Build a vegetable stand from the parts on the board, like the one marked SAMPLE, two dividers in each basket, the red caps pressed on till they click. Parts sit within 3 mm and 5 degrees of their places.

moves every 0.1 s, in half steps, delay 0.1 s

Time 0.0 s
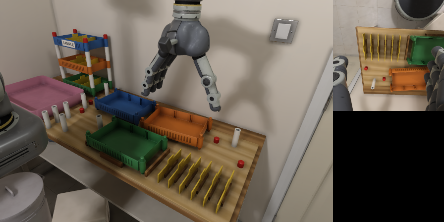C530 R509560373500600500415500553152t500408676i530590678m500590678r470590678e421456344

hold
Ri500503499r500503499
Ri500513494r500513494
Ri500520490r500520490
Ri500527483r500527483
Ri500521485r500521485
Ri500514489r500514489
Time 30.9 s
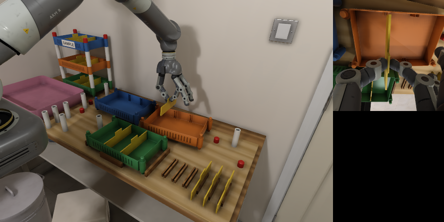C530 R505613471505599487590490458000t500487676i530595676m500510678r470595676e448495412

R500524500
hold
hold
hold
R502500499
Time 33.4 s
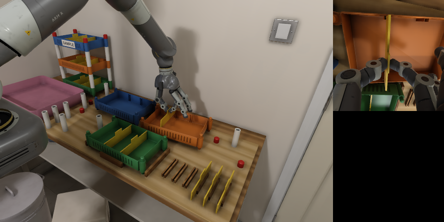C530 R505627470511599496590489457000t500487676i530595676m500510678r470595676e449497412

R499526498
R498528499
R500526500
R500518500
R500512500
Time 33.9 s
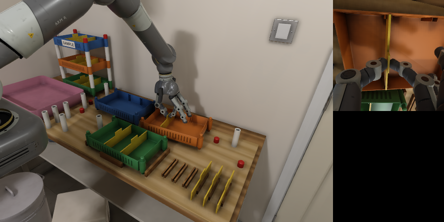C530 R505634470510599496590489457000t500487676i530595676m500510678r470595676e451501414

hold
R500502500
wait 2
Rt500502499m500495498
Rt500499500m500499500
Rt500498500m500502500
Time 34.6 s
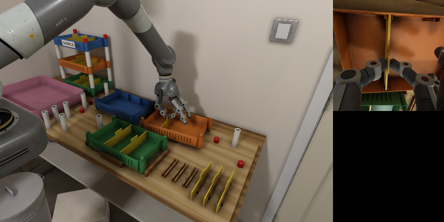C530 R505635470511599496590489457001t500486676i530595676m500510678r470595676e451501414

Rt500498500m500503500
Rt500497500m500504500
Rt500494500i500509496m500506500r500508496
Rt500495500i500518490r500517491
Ri500519489m500504500r500522486
Ri500516489
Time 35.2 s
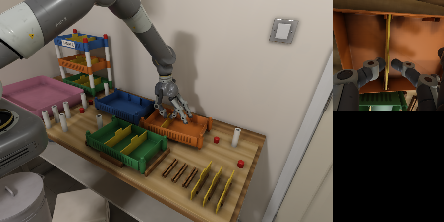C530 R504635470511599496590489457013t500480676i530607670m500517678r470607670e451501414

Ri500513490r500513490
R500490500i500509492r500508493
R500476500i500506495r500506495
R502464493
R505456480
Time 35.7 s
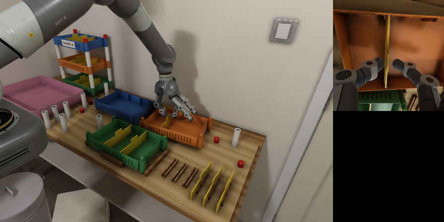C530 R505631470511599496590489457016t500479676i530624658m500518678r470624658e450498413

R513458463e501464466
R519466447500502500500e506466461
R524478431e509468458
R528492415498504501500e513474457
R532504406498504501500
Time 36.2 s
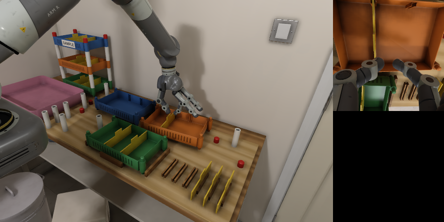C530 R509622456511599496589488456016t500479676i530624657m500518678r470625657e451489402

R533506404500504500500
R533506404500504500500
R532506404500504500500
R532508406498504501500
R534508405498504501500
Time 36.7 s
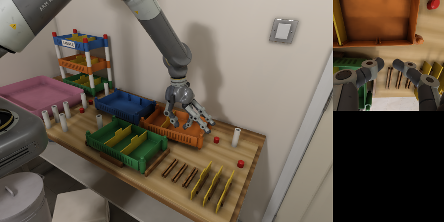C530 R518624429511599495587488453016t500479676i530624657m500518678r470625657e456485390

R533506404500504500500
R533506402500504500500
R533506404500504500500e522498450
R532508406498504501500e522500450
R529510411498504501500e521504455
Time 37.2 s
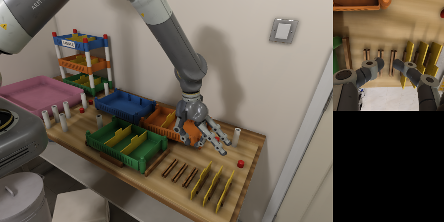C530 R528626402510599495586488450016t500479676i530624657m500518678r470625657e462484376

R526512420
R522514436499502498500
R515514458499502498500
R508510477
R504504491
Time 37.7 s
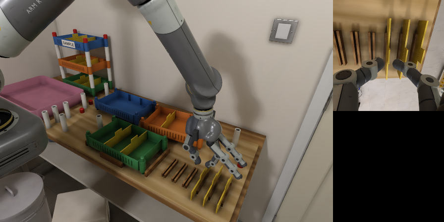C530 R534630384510599494584488448016t500479676i530624657m500518678r470625657e466486368

hold
hold
R498518501
R500536500
R502538499
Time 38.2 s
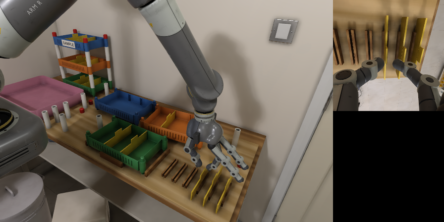C530 R534633384510599494584488448016t500479676i530624657m500518678r470625657e468488369

R502532499
R500522500
R500514500
hold
hold
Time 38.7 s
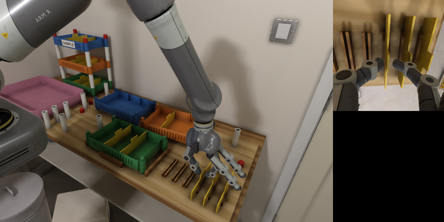C530 R534640384510599494584488448016t500479676i530624657m500518678r470625657e470492370

Rt500504500m500496500
Rt500505500m500495500
Rt500505500m500495500
R500500500t500505500m500495500
Rt500505500m500495500
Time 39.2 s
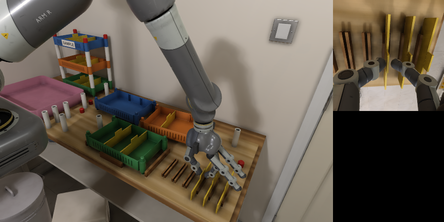C530 R534640384511599494584488448006t500484676i530624657m500514678r470625657e470492370

Rt500505500m500495500
Rt500501500m500499500
Rt500502499i500499501m500495498r500498502
Rt500505497i500493506m500490495r500493506
Rr500493506
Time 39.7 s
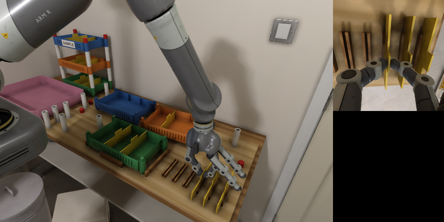C530 R534640384511599494584488448001t500487676i530624658m500511678r470624658e470492370

Rt500506497i500492506r500492506
R500498500t500506498i500492506m500491497r500492506
R500486500i500492506r500492506
R500470500i500492505r500492505
R500452500i500492505r500492505
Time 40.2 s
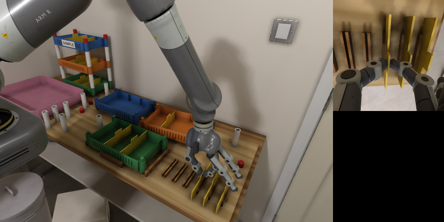C530 R534638384511599494584488448000t500487676i530611668m500510678r470611667e469490370

R499442502i500492505r500492505
R497434511i500492505r500492505
R496432524i500493504r500492504e470466496
R496436545499498502500
R494442560497498503500r500496502
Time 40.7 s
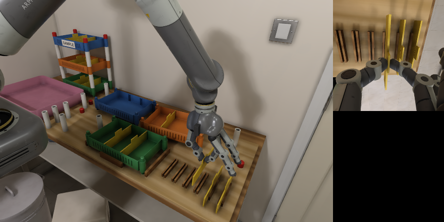C530 R534620387511599494584488448000t500487676i530600675m500510678r470599675e460481369

R490446575497498503500r500496501
R490446584499496502500
R489450588499496502500
R490458590497496503500
R489472596497496503500
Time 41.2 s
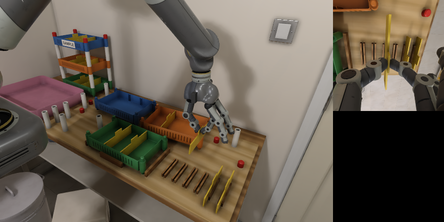C530 R531606410509599492586488451000t500487676i530599675m500510678r470594676e455478379

R488486599499496502500
R488496599499496502500
R488500601496496501500e507534548
R487502601496494501500
R488502599499494502500
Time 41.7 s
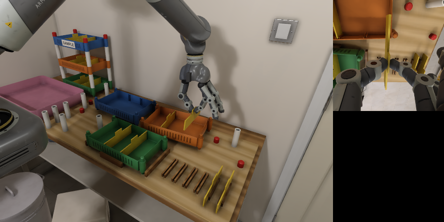C530 R528603437507599489588489455000t500487676i530599675m500510678r470594676e456487393

R488502591
R490506577498498501500
R494518560498496501500
R495530543
R499538525
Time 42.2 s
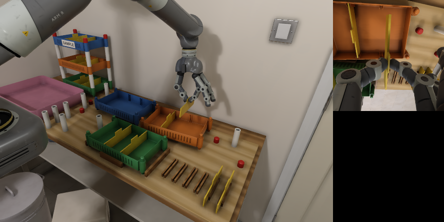C530 R525606459506599487590489458000t500487676i530599675m500510678r470594676e457498405

R499544513
R499542504
R500532500
R499516498
R499504498
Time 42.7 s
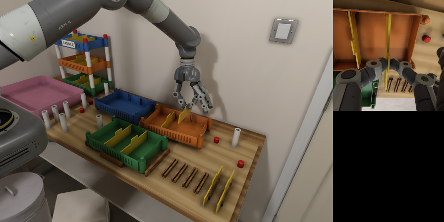C530 R525616461506599487590489458000t500487676i530599675m500510678r470594676e458503408

hold
hold
R500508500499498498500
R500516500499498496500
R498518501499500496500
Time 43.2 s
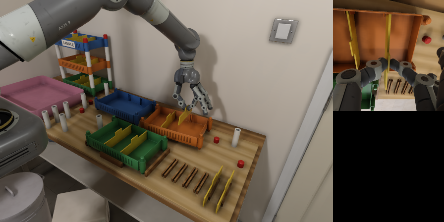C530 R525618461507599487590488459000t500487676i530599675m500510678r470594676e458503408

R500516500
R500514500
R500514500
R500512500
R501508502
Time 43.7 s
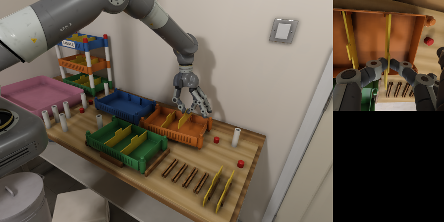C530 R525622461508599487590487459000t500487676i530599675m500510678r470594676e459505409

R501504504
R501504504502500499500
R500506500503500497500
R499506498505500496500
R499504496507500496500
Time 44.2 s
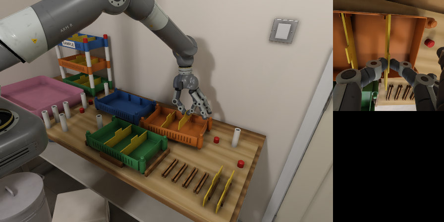C530 R525624462510599489590487458000t500487676i530599675m500510678r470594676e459505409

R498506494508500498500
R496508495508500498500
R499510496505500496500
R498510499
R498512501
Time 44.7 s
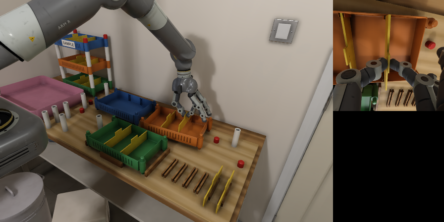C530 R524626461512599494590487458000t500487676i530599675m500510678r470594676e459502406

R500520500
R499526498
R499528498
R499526498
R500520500
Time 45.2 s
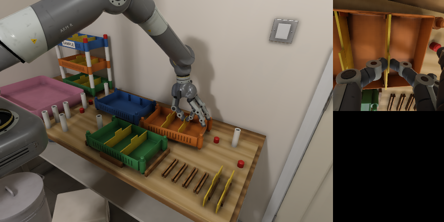C530 R524633461512599494590487458000t500487676i530599675m500510678r470594676e460506408

R500512500
hold
hold
hold
Rt500503499m500496498
Rt500501500m500499500
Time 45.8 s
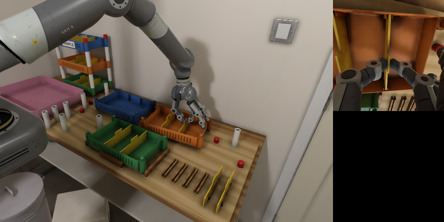C530 R524635461512599494590487458000t500487676i530599675m500510678r470594676e460507408

Rt500498500m500501500
Rt500497500m500503500
Rt500496500m500504500
Rt500493500i500507496m500507500r500509496
Rt500495500i500515491r500519490
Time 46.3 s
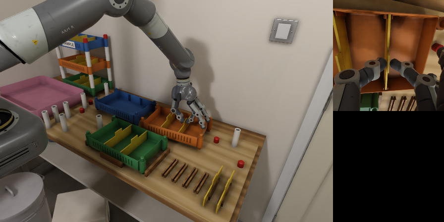C530 R524635461512599494590487458009t500483676i530600674m500515678r470596675e460507408

Ri500516490
Ri500514490r500519488
Ri500512491r500512491
R500492500i500509492r500509492e506496490
R500476500i500506495r500504496e501486487
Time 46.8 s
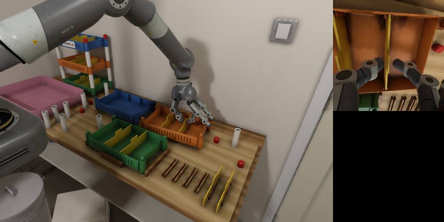C530 R524634461512599494590486458016t500479676i530621660m500519679r470619662e461506407

R502462491r500505496
R504454478r500508493
R510456460501502502500r500505496
R514466438r500503497
R519480420500504500500
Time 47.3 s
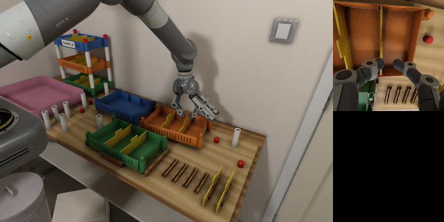C530 R526624454512599495589487457016t500479676i530625657m500519679r470624658e460499403

R522494407
R524504398501504502500
R525506396501504502500
R523508396498504501500
R522508399498506501500
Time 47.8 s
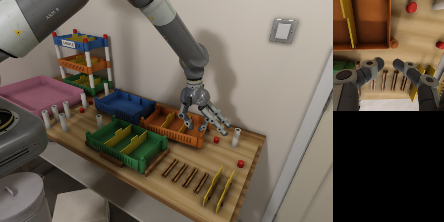C530 R533624424511599494588487453016t500479676i530624657m500519679r470625657e463490387

R522508400
R526508397500504500500e517492443
R525508396500506500500
R523510396500504500500
R521512403501504502500
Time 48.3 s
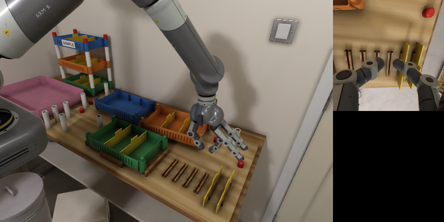C530 R539626395511599494586487450016t500479676i530624657m500519679r470625657e467488372

R521512411500504500500
R518514429
R510516454500502500500
R505512474
hold
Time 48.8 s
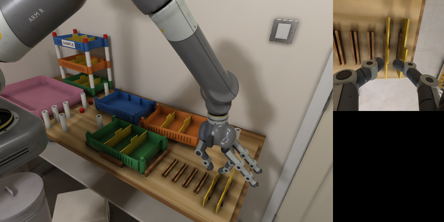C530 R543630378510599494584488448016t500479676i530624657m500519679r470625657e470490363

hold
hold
R500500500
R500504500
R500518500
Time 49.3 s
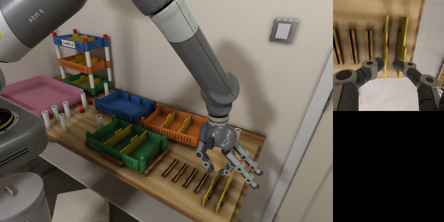C530 R543630378510599494584488448016t500479676i530624657m500519679r470625657e470490363

R502532499498500501500
R502536499
R502532499
R499524498
R500514500
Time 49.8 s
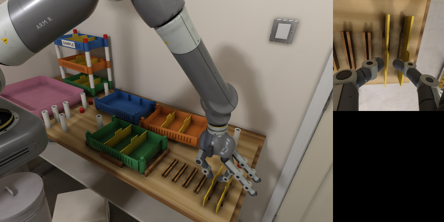C530 R543639378510599493584488448016t500479676i530624657m500519679r470625657e474496365

hold
hold
hold
Rt500506500m500494500
hold
Rm500494500
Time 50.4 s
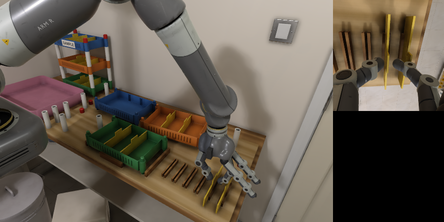C530 R544640378510599493584488448011t500482676i530624657m500516679r470625657e474496365

Rt500506500m500494500
Rt500505500m500494500
Rt500506500
Rt500502499m500495498r500499501
Rt500505497i500497503m500490495r500494505
